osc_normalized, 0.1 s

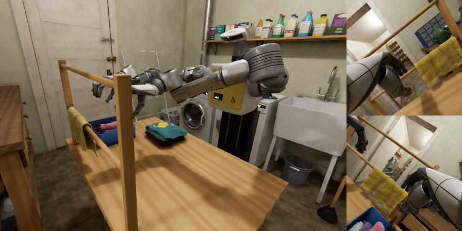R 746 -310 1040, 55 16 -82, 78 26 58, 45, tips 13 20 134, 25 82 136, 7 81 135, -11 82 131. L 756 -45 1037, 51 -5 -86, -85 9 -52, 45, tips 14 -20 134, 25 -82 135, 7 -82 136, -12 -82 131. Base. Camera 1026 521 1252, -63 -69 -34, -75 66 4

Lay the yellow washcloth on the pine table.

[0.014, 0.001, -0.001, 0.006, -0.014, -0.028, 0.13, 0.000, 0.000, 0.000, 0.000, 0.000, 0.000, 0.000, 0.000, 0.000, 0.000, 0.000, 0.000, 0.012, -0.025, -0.002, -0.002, -0.034, 0.007, 0.13, 0.000, 0.000, 0.000, 0.000, 0.000, 0.000, 0.000, 0.000, 0.000, 0.000, 0.000, 0.000, 0.000, 0.000, 0.000]
